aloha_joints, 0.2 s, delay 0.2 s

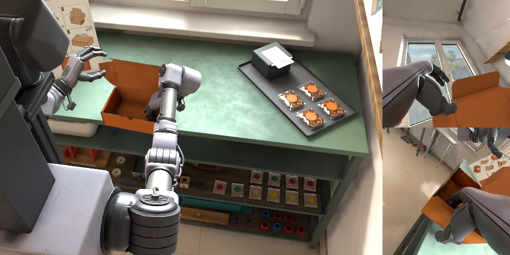R joints 49 -9 59 30 -101 -74, 625 -87 819, 1 -3 -100, 2 100 -3, 56, tips 15 12 124, 24 83 126, 5 83 126, -14 82 122, -36 83 110. L joints 23 4 101 79 -34 -47, 675 115 1017, 70 -66 -28, -34 3 -94, 50, tips 15 -14 124, 23 -79 125, 5 -79 125, -14 -79 121, -35 -80 110. Torso joints 357. Base. Camera -281 -364 1866, 64 12 -76, 16 -99 -2
[0.400, 0.065, 1.754, 1.387, -0.589, -0.812, 0.52, 0.015, -0.014, 0.124, 0.023, -0.079, 0.125, 0.005, -0.079, 0.125, -0.014, -0.079, 0.121, -0.035, -0.080, 0.110, 0.856, -0.164, 1.034, 0.516, -1.768, -1.296, 0.58, 0.015, 0.012, 0.124, 0.024, 0.083, 0.126, 0.005, 0.083, 0.126, -0.014, 0.082, 0.122, -0.036, 0.083, 0.110, 0.357, 0.000, 0.000, 0.000]

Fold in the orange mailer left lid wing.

[0.391, 0.065, 1.767, 1.378, -0.589, -0.800, 0.73, 0.015, 0.012, 0.123, 0.026, -0.105, 0.124, 0.005, -0.044, 0.078, -0.011, -0.039, 0.071, -0.027, -0.037, 0.068, 0.828, -0.180, 1.021, 0.455, -1.756, -1.310, 0.63, 0.015, 0.012, 0.124, 0.023, 0.076, 0.125, 0.005, 0.098, 0.128, -0.014, 0.083, 0.121, -0.036, 0.084, 0.110, 0.356, 0.000, 0.000, 0.000]
